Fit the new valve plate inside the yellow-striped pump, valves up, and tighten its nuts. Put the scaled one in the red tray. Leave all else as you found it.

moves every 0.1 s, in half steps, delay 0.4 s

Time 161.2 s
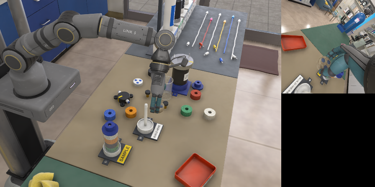C541 R510655407500600500473500404040t513512604i518565605m503564605e438603447

B501485500
hold
Rt502517497m500494499
hold
hold
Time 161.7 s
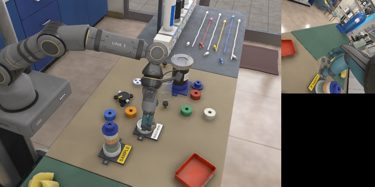C541 R503655389500600500473500404040t513512604i518565605m503564605e431603428

hold
R509498495500482500500
R521498490500462500500
R540500480502430500500
R557502474502404500500
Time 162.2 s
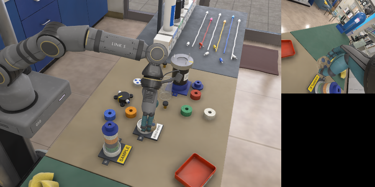C541 R504655389500600500473500404040t514512604i518565605m503564605e431603426

R570512468502386498500
R576526466500378498500
R578550464497376494500t500517497i500488498
R578572464493378489500
R576588466490382481500
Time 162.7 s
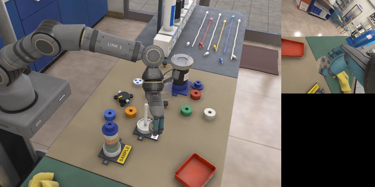C541 R511655386499600501513501401040t514512604i518565605m503564605e428600424

R576592466487390472500
R574594464486418466500
R570592464486450464500
R558594468489478471500
R543592479492492477500
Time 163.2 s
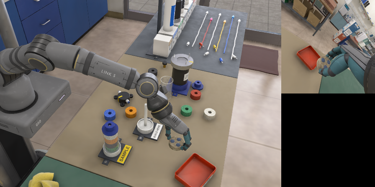C541 R527668379505600498585495447040t513512604i518565605m503564605e426605411

R524576487
R511554493
R502532496
R500518500
hold
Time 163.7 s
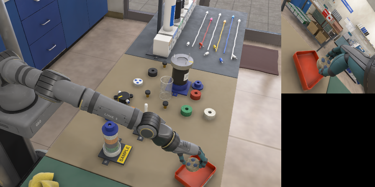C541 R540687373526596494594474476040t513512604i518565605m503564605e430628402

hold
hold
hold
hold
R504506502500492498500
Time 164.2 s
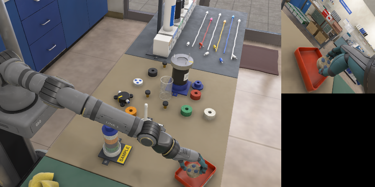C541 R541693372527596493593472476040t513512604i518565605m503564605e431635403

R504516498500486498500
R503528494500486500500
R499532492500492500500
R498532496
R498528498
R498520500
R498512500
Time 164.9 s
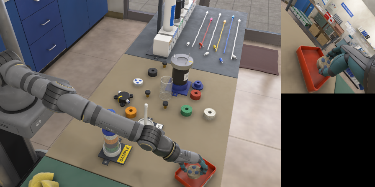C541 R542696372528596495594472482040t513512604i518565605m503564605e432641404

hold
hold
R500500500
hold
R500500500
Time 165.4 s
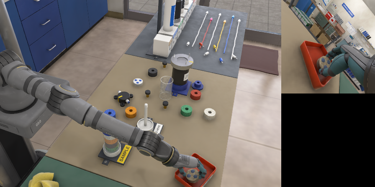C541 R542701372528596495594472483040t513512604i518565605m503564605e433647407

hold
hold
hold
Rt500509499i500494499m500497499
Rt500499500i500499500m500499500
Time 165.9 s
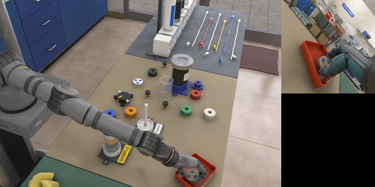C541 R542701372528596495594471483040t513512604i518565605m503564605e433647407

Ri500501500m500501500
Rt500499500i500502500m500502500
Rt500499500i500503500m500503500
Rt500498500i500503500m500503500
Rt500493500i500507500m500508500
Rt500495500
Ri499505500
hold
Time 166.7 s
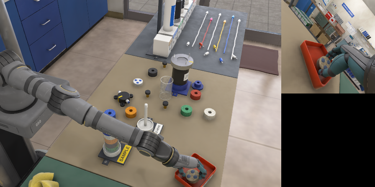C541 R542701372528596495594471483044t513510604i518567605m503566606e433648407

hold
R500498500
R500496500
hold
R500488500
R498476498
R496456500
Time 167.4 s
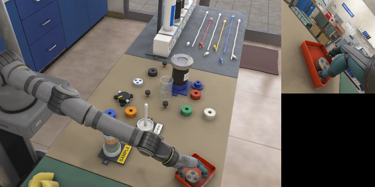C541 R542701372528596495594471483057t513504604i518574605m503574605e433648407

R492438501
R481418506500502500500
R465402508500508500500e458368461
R448392512504518500500e455342487
R438388513508532501500e460330530
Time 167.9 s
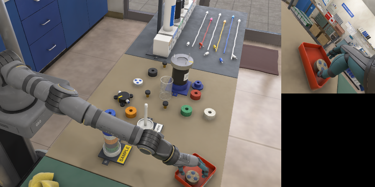C541 R542698372528596495594471483057t513504604i518574605m503574605e432644405

R434386515512546501500e470336573
R434382513514556500500e475354602
R430386514516564500500e471376616
R420394517516568498500e461394616
R405416522516568498500
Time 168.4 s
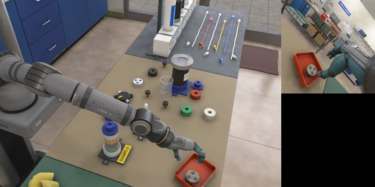C541 R535678374528596494592471475057t513504604i518574605m503574605e425616400

R388446526515568496500
R376474528515568496500
R372494532514568498500
R370504532514568498500
R370510532514568498500
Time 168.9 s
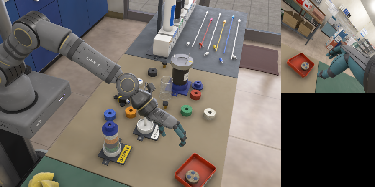C541 R519656377526596492572475435057t513504604i518574605m503574605e418589422

R370512532514568498500
R371512534514566498500
R376512532514564498500
R384512531512558497500
R401512525510548499500
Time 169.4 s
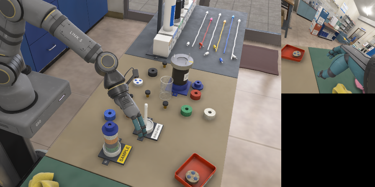C541 R492653383526596490531482407057t513504604i517574605m503574605e404578437

R423510522506534501500
R450506515504522502500
R473502509
hold
hold
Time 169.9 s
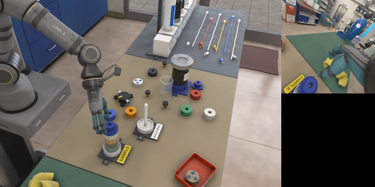C541 R467656390525596488487491401057t513504604i517574605m503574605e390574438

hold
hold
hold
hold
R502502498
hold
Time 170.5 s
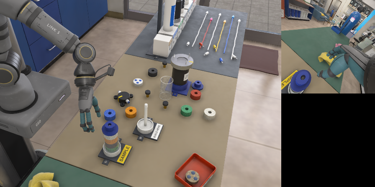C541 R460656392523597488478493403057t513504604i517574605m503574605e387573438

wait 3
B500505500
B500513500
B500522500
B500531500
B499540500
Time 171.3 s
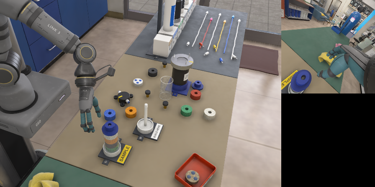C541 R460657392523597488478493403057t513504604i517574605m503574605e387573438

B499548500
B499555500
B500561499
B500566499
B499569500
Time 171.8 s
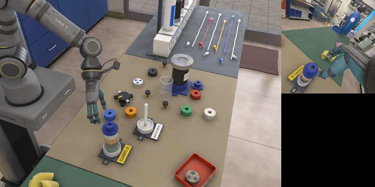C541 R464657403523597488478493403057t513504604i517574605m503574605e392573449

B499572500
B499573500
R502500500 B499574499
B499572499
B500570499
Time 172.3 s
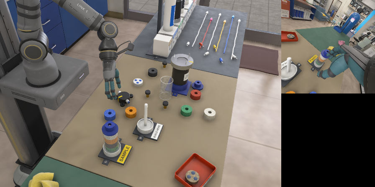C541 R476657433523597488478493403057t513504604i517574605m503574605e403573479

B500566500
B499561500
B499555500
B499549500
B500541500
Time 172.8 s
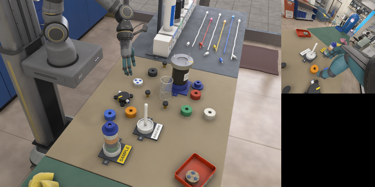C541 R489657468523597487478493403057t513504604i517574605m503574605e417573514

B500532500
R498500496500500500500 B500523500
B499514500
hold
hold
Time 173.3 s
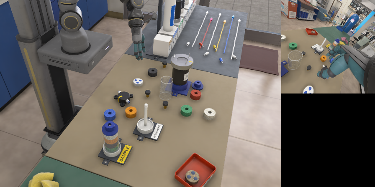C541 R499657494523597487478493403057t513504604i517574605m503574605e426573540

hold
hold
R502498500
hold
hold
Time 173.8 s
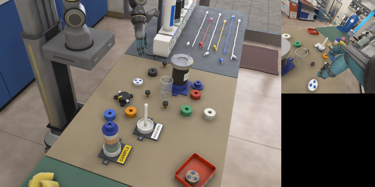C541 R501657500523597487478492403057t513504604i517574605m503574605e429573546

hold
R498514500504504504500t500497500i500504500m501503500
R496530502507510509500
R492556503511518513500i500503500
R489576505513524513500
R485596508515528514500m500501500
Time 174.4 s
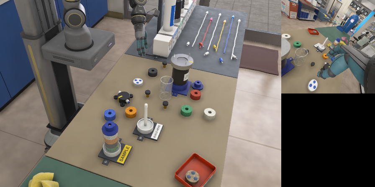C541 R502656500523597487478493403057t513504604i518574605m503574605e429573546

R483610508513530513500
R481616510513530513500
R481618510510528515500
R481610510510524515500
R485598508511520513500
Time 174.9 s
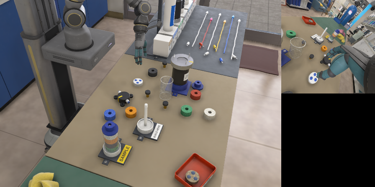C541 R499671501513599493464498407063t513502604i518578605m504577605e439576548

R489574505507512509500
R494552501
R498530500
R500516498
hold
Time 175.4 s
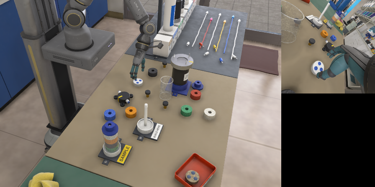C541 R495694504501600499447500415063t513502604i518578605m504578605e458586549

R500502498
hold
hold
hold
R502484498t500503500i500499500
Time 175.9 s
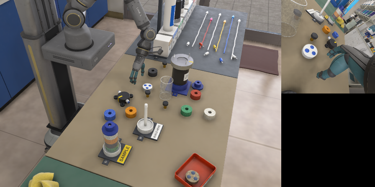C541 R495699504500600500446500416063t513502604i518578605m504578605e463590549

R505464494t500508500i500496500m500498499
R509436491t500503500i500499500m500499500
R513414487t500499500
R518396486i500501500
R520388484500498500500
R520386484500486500500
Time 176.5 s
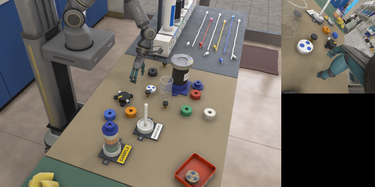C541 R495697504500600500447500415060t513504604i518576605m504577605e462589549

R518392484500470502500t500499500
R516400486500440502500
R513408487500410502500
R513418487500386500500
R513426489500374500500
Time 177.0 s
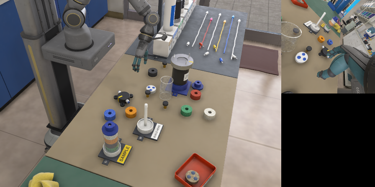C541 R498677501501600500448500414060t513503604i518576605m504577605e452582547

R515440488500374500500
R518452484500378500500
R520472482500394500500
R518492482500412500500
R518508486500426500500
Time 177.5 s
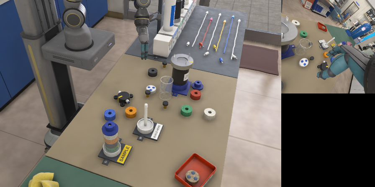C541 R502658498500600500509500400061t513503604i518576605m504577605e431573545

R516516486500434500500
R513520487498436500500
R509526489498436500500
R507530493498436498500
R505534494500436498500
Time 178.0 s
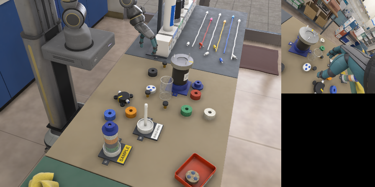C541 R505652496499600501574501433061t513503604i518576605m504577605e421572543

R507540495500428498500
R509558495500412498500
R511578493500404498500
R513598491500416496500e616556453
R513610491502442496500
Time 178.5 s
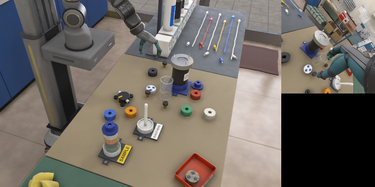C541 R507658494499600500596501472061t513503604i518576605m504577605e429573542

R513618491500468498500
R509616491
R507606493
R505588494
R502566498
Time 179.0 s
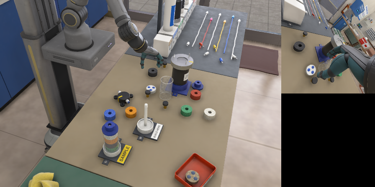C541 R509675492499600500595501530061t513503604i518576605m504577605e450582534

R500546500
R500526500
R500514500
hold
hold
